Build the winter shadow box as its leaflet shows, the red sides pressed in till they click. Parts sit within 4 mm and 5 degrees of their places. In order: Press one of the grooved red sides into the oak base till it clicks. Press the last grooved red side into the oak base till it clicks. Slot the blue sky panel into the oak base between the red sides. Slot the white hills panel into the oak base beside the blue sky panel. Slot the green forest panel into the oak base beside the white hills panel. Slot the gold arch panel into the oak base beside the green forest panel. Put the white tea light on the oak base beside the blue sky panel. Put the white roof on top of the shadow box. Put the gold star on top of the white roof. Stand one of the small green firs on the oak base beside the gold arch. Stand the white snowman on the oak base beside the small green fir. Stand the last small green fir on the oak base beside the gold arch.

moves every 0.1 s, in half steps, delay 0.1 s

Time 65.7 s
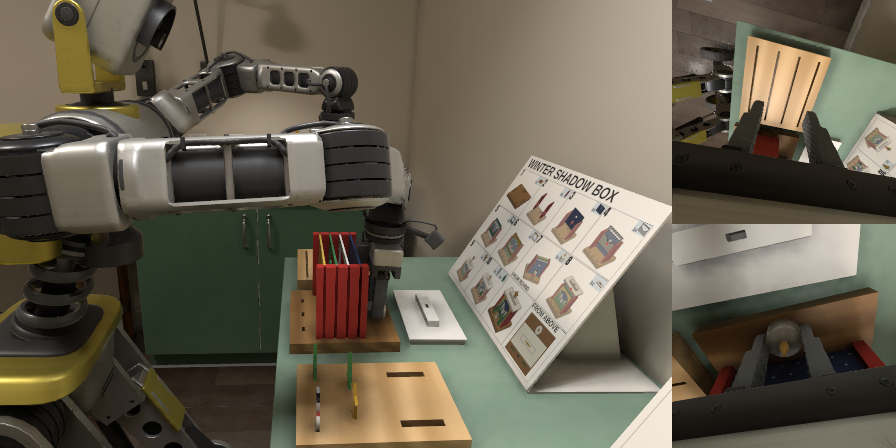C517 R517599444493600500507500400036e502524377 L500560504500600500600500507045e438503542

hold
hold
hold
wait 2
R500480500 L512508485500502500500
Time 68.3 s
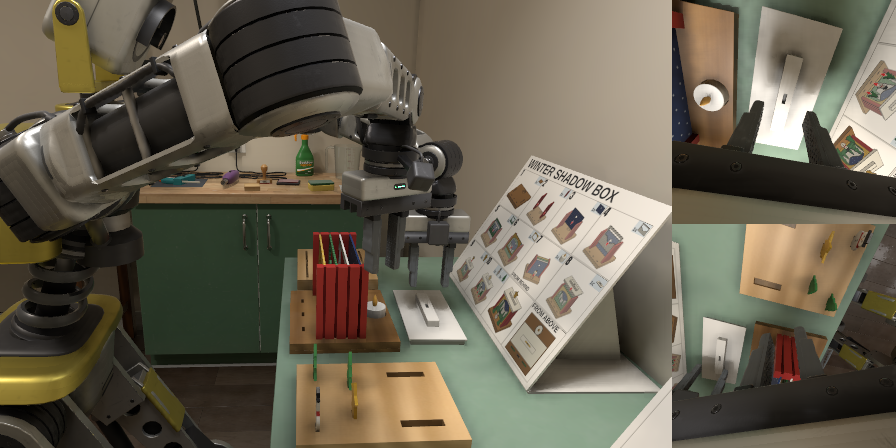C517 R514562400499600501412500453024e488499331 L541588449500600500600500502045e485516491

R481492443497536499500
R479490444499538498500
R479492444499536498500
R483494453497528499500
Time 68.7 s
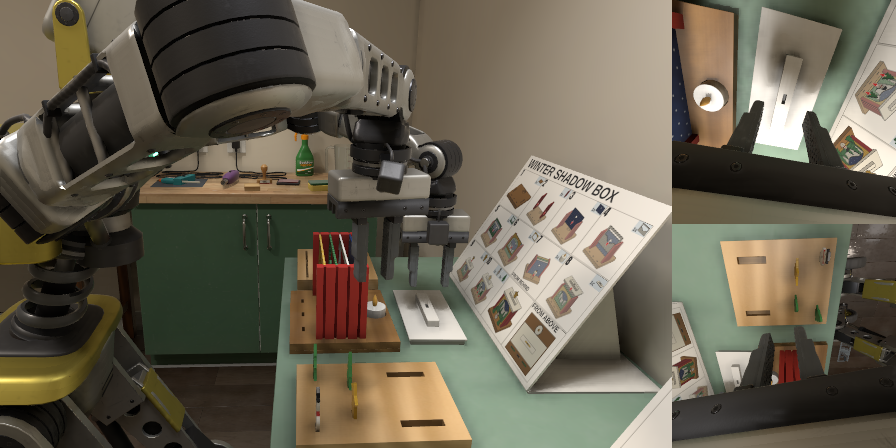C517 R510560388500600501402500480024e479499320 L541588449500600500600500502045e485516491

R491494468497520499500
R494496484498510501500
hold
R500500500500500500500
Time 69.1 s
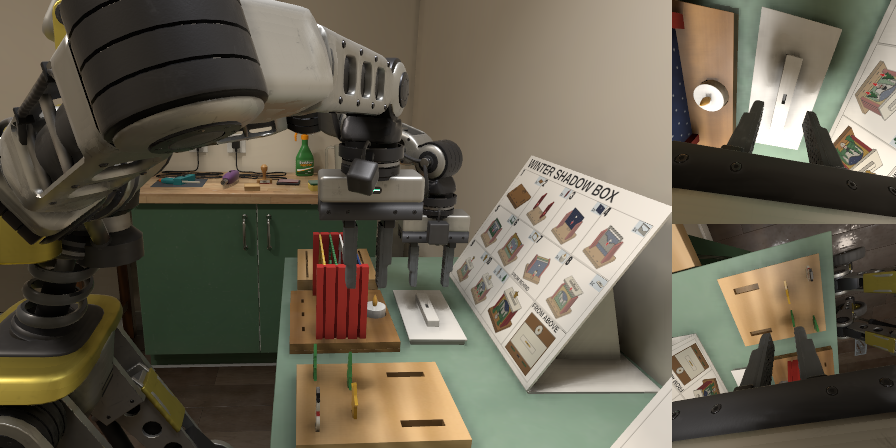C517 R508559382500600500400500493024e477500317 L541588449500600500600500502045e485516491

hold
L500502500
L502514499
L502530499
L500542500
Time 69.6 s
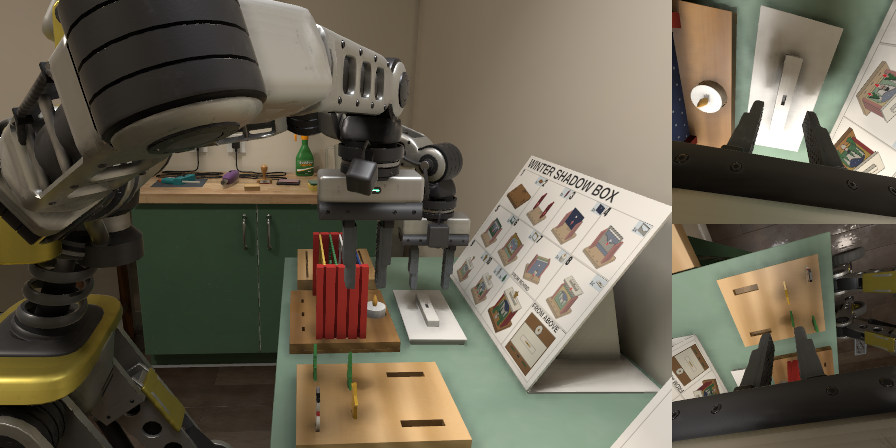C517 R508559382500600500400500493024e477500317 L541591449500600500600500502045e485518491

L499544503
L501540502
L501532502
L500518500
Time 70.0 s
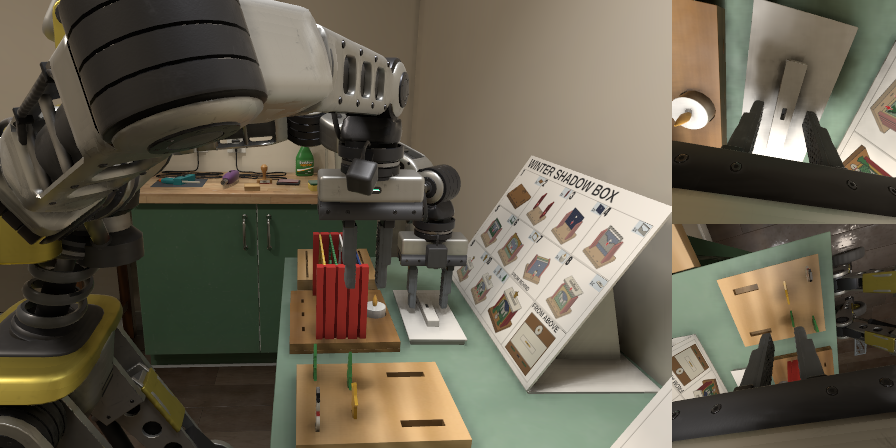C517 R508559382500600500400500493024e477500317 L541600449500600500600500502045e486523490

L500506500
hold
L500500500500500500460
L500500500500500500460
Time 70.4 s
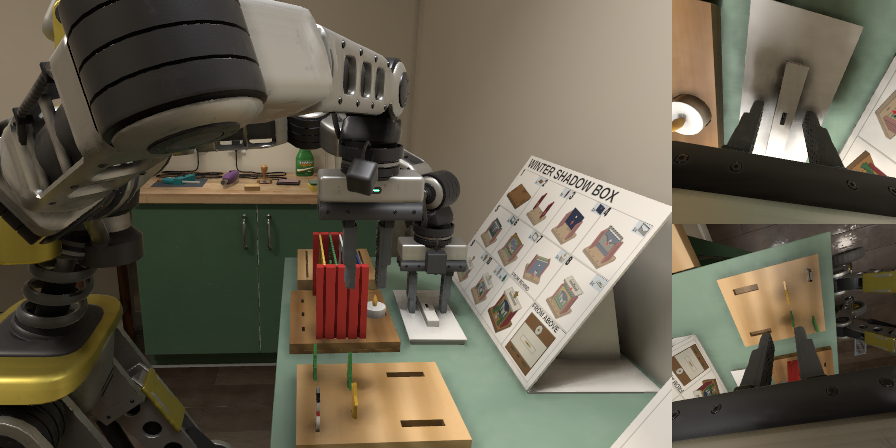C517 R508559382500600500400500493024e477500317 L541601449500600500600500502030e486523490

L500500500500500500470
hold
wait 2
L500478500
L500454500
